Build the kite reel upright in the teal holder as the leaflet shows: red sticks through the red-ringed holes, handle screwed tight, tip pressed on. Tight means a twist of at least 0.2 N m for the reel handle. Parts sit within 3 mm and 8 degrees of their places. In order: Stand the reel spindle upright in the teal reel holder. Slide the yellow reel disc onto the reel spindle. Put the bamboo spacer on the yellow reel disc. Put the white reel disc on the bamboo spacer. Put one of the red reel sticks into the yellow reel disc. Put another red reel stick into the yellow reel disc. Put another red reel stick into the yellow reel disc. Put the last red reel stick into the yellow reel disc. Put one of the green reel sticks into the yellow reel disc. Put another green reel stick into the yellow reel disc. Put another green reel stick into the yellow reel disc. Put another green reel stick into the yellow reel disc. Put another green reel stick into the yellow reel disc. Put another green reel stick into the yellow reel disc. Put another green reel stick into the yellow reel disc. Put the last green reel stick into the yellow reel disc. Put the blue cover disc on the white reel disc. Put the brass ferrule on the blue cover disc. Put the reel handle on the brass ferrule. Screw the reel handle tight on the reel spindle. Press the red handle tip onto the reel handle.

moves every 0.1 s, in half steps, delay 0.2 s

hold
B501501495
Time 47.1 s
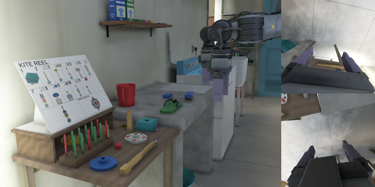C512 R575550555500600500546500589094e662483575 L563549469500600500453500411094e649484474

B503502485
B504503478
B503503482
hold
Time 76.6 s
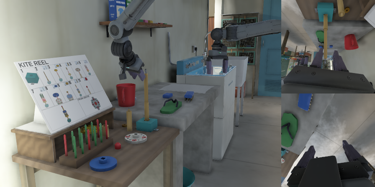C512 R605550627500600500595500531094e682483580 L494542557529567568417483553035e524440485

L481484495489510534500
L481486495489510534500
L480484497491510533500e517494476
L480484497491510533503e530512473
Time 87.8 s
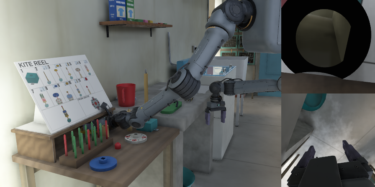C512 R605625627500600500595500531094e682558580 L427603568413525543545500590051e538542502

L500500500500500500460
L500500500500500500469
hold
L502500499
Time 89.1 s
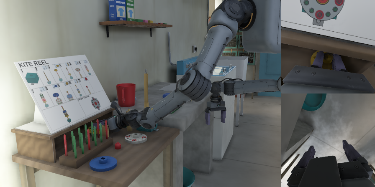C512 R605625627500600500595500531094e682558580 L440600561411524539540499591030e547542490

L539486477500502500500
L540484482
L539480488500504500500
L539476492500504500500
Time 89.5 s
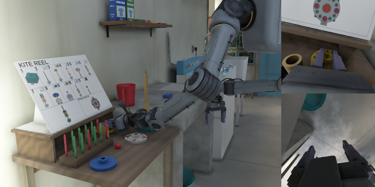C512 R605625627500600500595500531094e682558580 L449598556411524539540499592030e553539482

L539474492500504500500
L535472487500504500500
L532470482
L528470481498502499500
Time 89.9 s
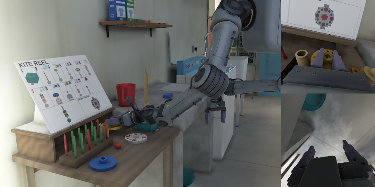C512 R605625627500600500595500531094e682558580 L458593554412524541542499591030e556535474

L526470482
L520476487498502499500
L513486491
L505492495499502502500
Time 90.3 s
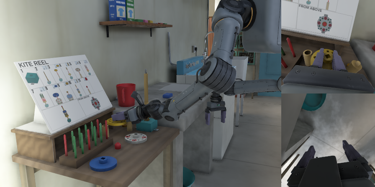C512 R605625627500600500595500531094e682558580 L464587550413525542544500590030e560528466

L502498499
hold
hold
R500498500 L500498500
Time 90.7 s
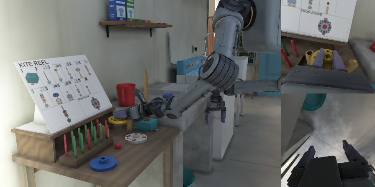C512 R605625627500600500595500531094e682558580 L467584548413525543545501589030e560526464

R500490500e500490500 L500490500e502492501
R500474500e500474500 L498474499e502476501
R500460500e500462500 L500460500e502462501
R498454499e500458500 L500452500e501456498
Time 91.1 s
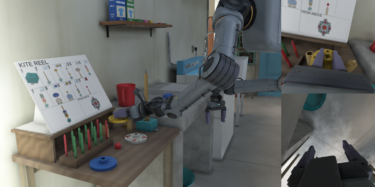C512 R605624627500600500595500531094e682557580 L467583548413525543545501589030e561526464

R500454500e500458500 L500454500e501456498
R500462500e500458500 L500462500e499460502
R500478500e499468502 L500476500e499472504
hold
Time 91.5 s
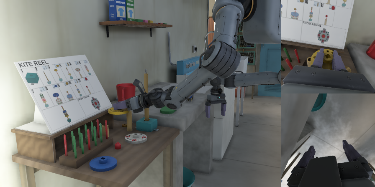C512 R605613627500600500595500531094e682549580 L467572548413525543545501589030e561516464

hold
L500500500
hold
hold
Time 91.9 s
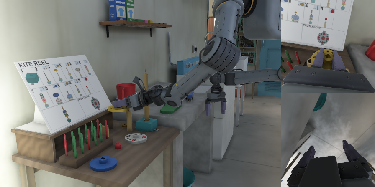C512 R605612627500600500595500531094e682545580 L467571548413525543545501589030e561513464

L505482503500502500500
L512462509500506500500
L521436514500510500500
L528414520502514501500e526462466
L531402523502514501500e556478469
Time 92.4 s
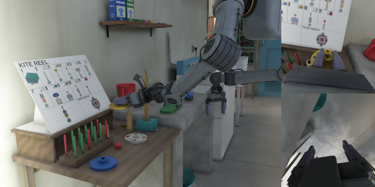C512 R605611627500600500595500531094e682545580 L468567549414525545546501589030e560510462

L535400524500516500500e564486476
L536400522500516500500e561490481
L534400521502516501500e555496488
L535406524502518501500e549504495
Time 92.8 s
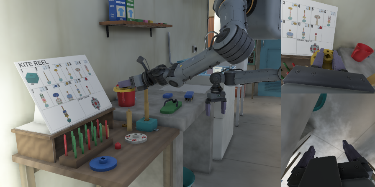C512 R606611627500600500595500531094e682544580 L475546554420525554556500583030e570504456

L542418528500520500500e543510501
L555442535500524500500e538514506
L565466542500530500500e531516508
L571486546500532500500e529524514
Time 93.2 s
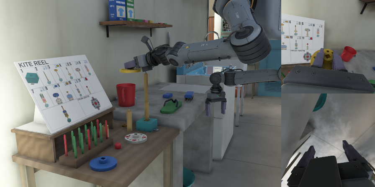C512 R605611627500600500595500531094e682545580 L483526559427525564566500575030e581504454

L567500543502530501500e530530520
L544514528502520501500e525530521
L517522513500510500500e516524517
L503516503e508514510
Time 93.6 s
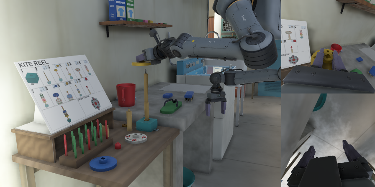C512 R605611627500600500595500531094e682545580 L498522568443524579581500559030e588510457

hold
hold
hold
hold
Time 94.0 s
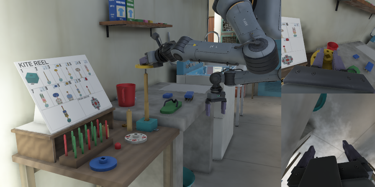C512 R605611627500600500595500531094e682545580 L500525570447524581584500555030e591513460

hold
hold
L499498498
hold
L500500500
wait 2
L500504500501498498500e506510508
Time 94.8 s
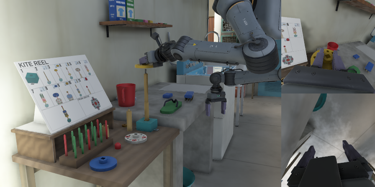C512 R605611627500600500595500531094e682545580 L500525570447524581584500555030e590513460

L500510500e514520516
L501518502e522530527
L501528502e529536533
L502528501e525532531
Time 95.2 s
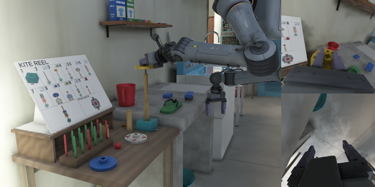C512 R605611627500600500595500531094e682545580 L500526570446525581583499556030e592515462

L500526500e519522524
L500520500e511512513
L500514500
L498508499
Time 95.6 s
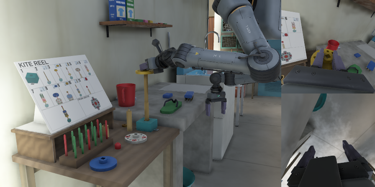C512 R605611627500600500595500531094e682545580 L500532570446525581583499556030e597522468

L498504499
L500502500
hold
hold
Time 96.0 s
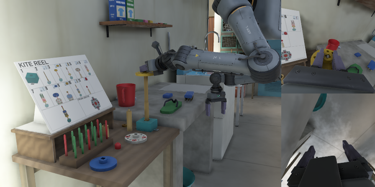C512 R605611627500600500595500531094e682545580 L500534570446525581583499556030e598522469

L500508500
L500522500
L500538500
L500552500
L500560500
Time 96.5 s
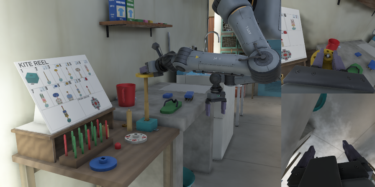C512 R605611627500600500595500531094e682545580 L500535570446525581583499556030e599523469

L502562501
L500562500
L500564500
L500562500e505514520
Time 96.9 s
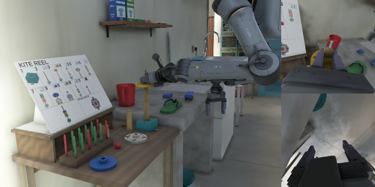C512 R605611627500600500595500531094e682545580 L500549570446524581583499556030e601525473

L500560500e503514519
L502550501e501510513
L500536500
L500522500
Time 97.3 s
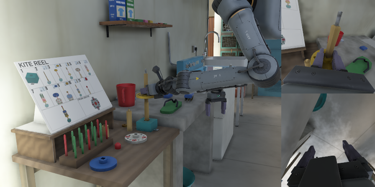C512 R605611627500600500595500531094e682544580 L500563570446525581583499556030e601528476

L500510500
L500504500
hold
hold
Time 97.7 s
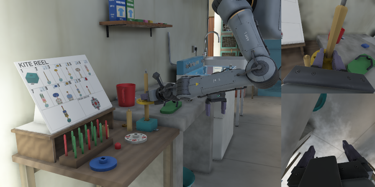C512 R605611627500600500595500531094e682544580 L500568570446525581583499556030e601530478

L500502500500500500516
hold
hold
hold
hold
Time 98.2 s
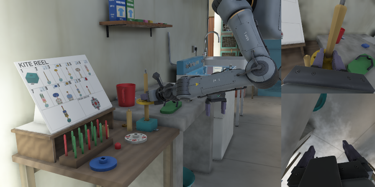C512 R605611627500600500595500531094e682544580 L500568570446524581583500556030e601530478

hold
L507496489
L520488472
L518484455498498499500
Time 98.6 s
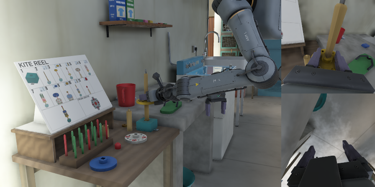C512 R605611627500600500595500531094e682544580 L500568570446525581583500556046e601530478

L499486448498492499500
L464490451500486500500
L429494456501478498500e485514510
L408500459499474498503e472524519
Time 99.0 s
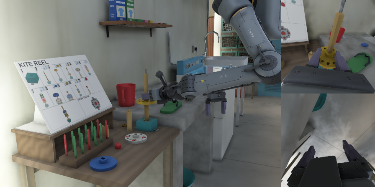C512 R606611627500600500595500531094e682544580 L503566563445526580582500557046e606525474

L404506458497474497500e464526519
L406512456497474497500
L408522457499474498500
L411530460499474498500
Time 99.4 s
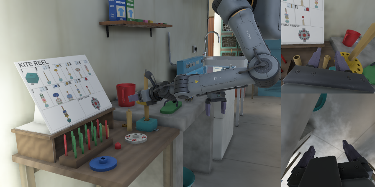C512 R605611627500600500595500531094e682545580 L485566552432527568570499571049e600529476

L413536460497474497500
L415542461496476499500e453526537
L419546462498478499500e452526541
L439552471499482498500
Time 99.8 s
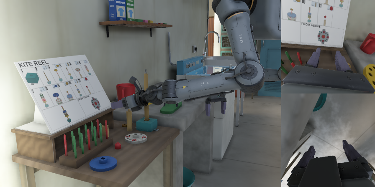C512 R605611627500600500595500531094e682545580 L465572543421530553555499583049e590534482

L471556486499490498500
L493546496
L502524501
hold
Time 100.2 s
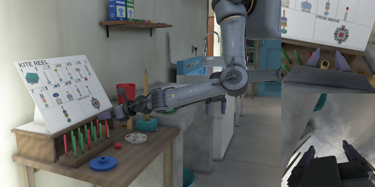C512 R605611627500600500595500531094e682545580 L451583537415531543544499590049e581538489

hold
L501504498
L501510498e495498497
L500518500e491496495
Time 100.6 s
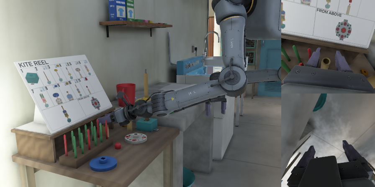C512 R605611627500600500595500531094e682545580 L452586537415531542544499590049e580539490

L500524500e488496497
L499526502e489500503
L500530500e492504508
L500526500e493504511
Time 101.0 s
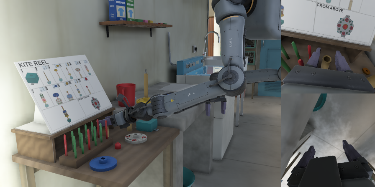C512 R605611627500600500595500531094e682545580 L452589536415531542544499590049e579538489

L500520500499498502500e494504509
L500512500e497502505
Le499502502
hold
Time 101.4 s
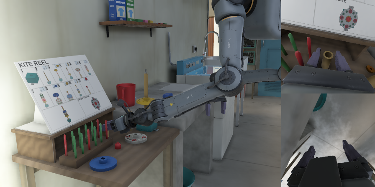C512 R605611627500600500595500531094e682544580 L452595536414531542544500590049e577539491

L500498500501500498460
L500500500501500498460
L500500500500500500460
hold
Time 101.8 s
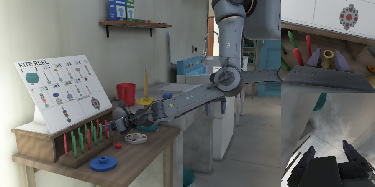C512 R605611627500600500595500531094e682545580 L452596536414531541544500590049e577539491

L499500502500500500460
hold
L500496500
L500474500
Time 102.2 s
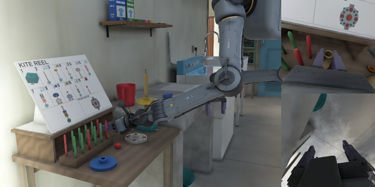C512 R605611627500600500595500531094e682545580 L452596537414531542543500590029e577539491

L504450501500502500500
L518430509500512500500
L535420518500520500500e524472450
L546416523500526500500e525466447
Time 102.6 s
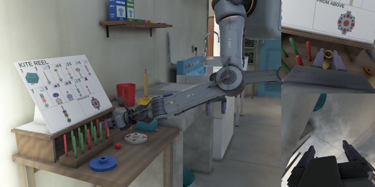C512 R605611627500600500595500531094e682545580 L452590537415531542544500590028e578538488

L553418527500530500500e518460443
L555416527502532501500e511456443
L554416529502532501500
L554416529499532502500
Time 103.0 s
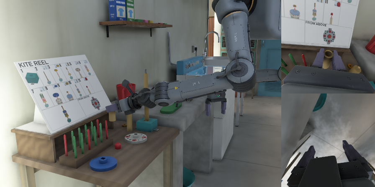C512 R605611627500600500595500531094e682545580 L461572541424532556559500581028e583530477

L554416529500532500500
L555416527502532501500
L555416527502532501500e497468472
L557416526500532500500e503494495
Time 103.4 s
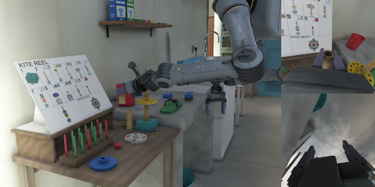C512 R605611627500600500595500531094e682545580 L474553548439531573577500564028e584520465

L557418528500532500500e498502501
L554420531502532501500e484506506
L550424536502532501500e470502502
L548432546500534500500e454506510
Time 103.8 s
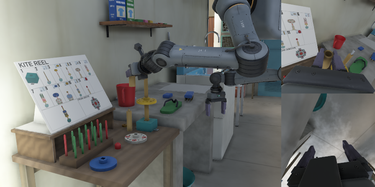C512 R605611627500600500595500531094e682545580 L486535553458531585590500544028e584516462

L544442553500534500500e439502511
L536450557502532499500e434492505
L532466550501528498500e439488504
L521490530500518500500
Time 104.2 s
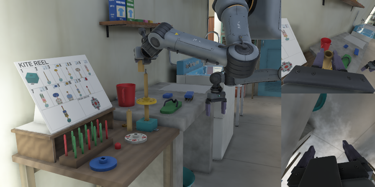C512 R605611627500600500595500531094e682544580 L497520563480531593598500521028e575516463

L507510512
L501512502
hold
hold
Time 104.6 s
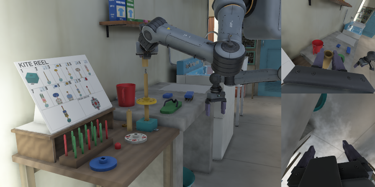C512 R605611627500600500595500531094e682545580 L502517570493531595600500507028e566515464

hold
L500510500
L500522500502502501500
L500530500
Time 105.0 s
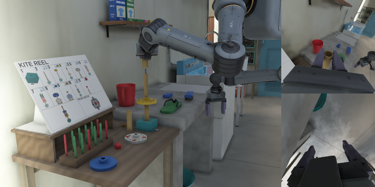C512 R605611627500600500595500531094e682544580 L502518570493531595600500507028e567515464

L500532500
L501530498
L500530500
L500542500
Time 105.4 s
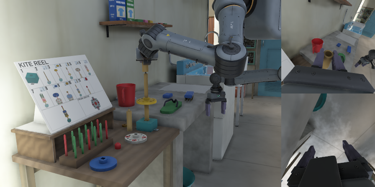C512 R605611627500600500595500531094e682544580 L502524570494530595600500507028e568516465

L500556500
L500566500
L500570500
L500570500
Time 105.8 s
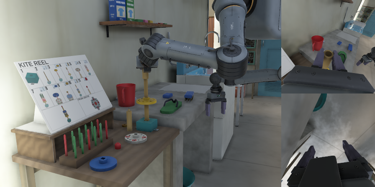C512 R605611627500600500595500531094e682544580 L502533570494530595600500506028e570518466

L500566500e507516512
L500554500
L500540500
L500524500
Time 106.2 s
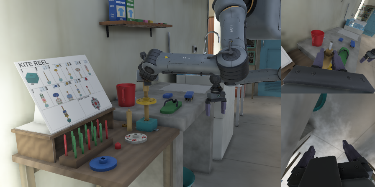C512 R605611627500600500595500531094e682545580 L502546570494530595600500506028e572521468

L500512500
L500506500
hold
hold
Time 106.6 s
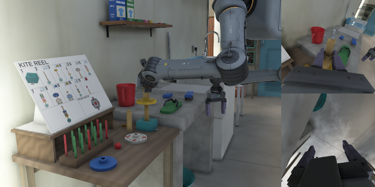C512 R605611627500600500595500531094e682545580 L502554570494530595600500506028e572522469

L501502498500500500515
hold
hold
hold
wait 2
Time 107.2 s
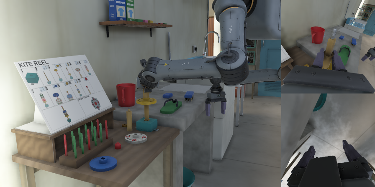C512 R605611627500600500595500531094e682545580 L502554570494530595600500506028e572522469

L499494487
L502486463
L501486449499496498500
R501500498 L497492449496490491500
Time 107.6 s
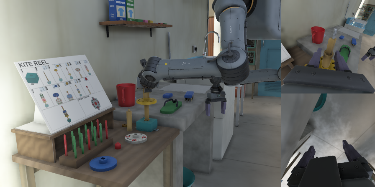C512 R605611627500600500595500531094e682545580 L502554568494530595600500506043e572522468

L491500464494486484500
L484508481493480480500
L480514488492476477500
L482516491490474475500e516514510
